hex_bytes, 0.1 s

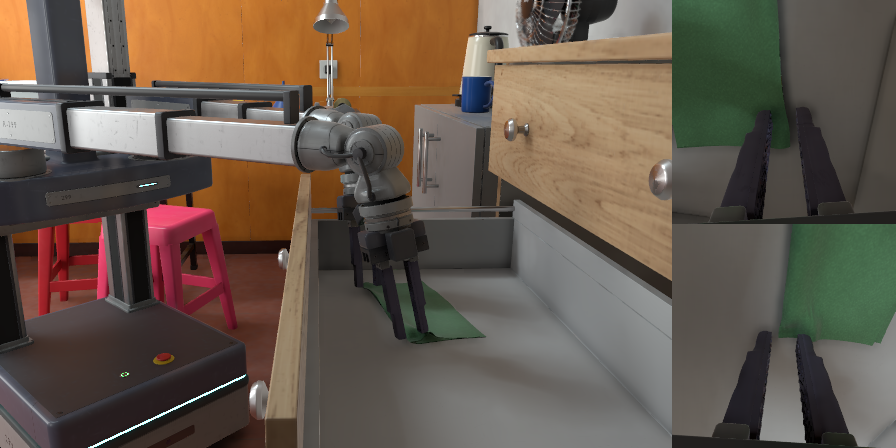R 98 334 723, 21 97 -13, 94 -17 28, 20. L 52 334 905, 6 97 -23, -97 0 -25, 20. Camera 922, 0 26 97, 100 0 0

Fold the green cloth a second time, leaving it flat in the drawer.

800800800800800800BEA805808801800800800C00
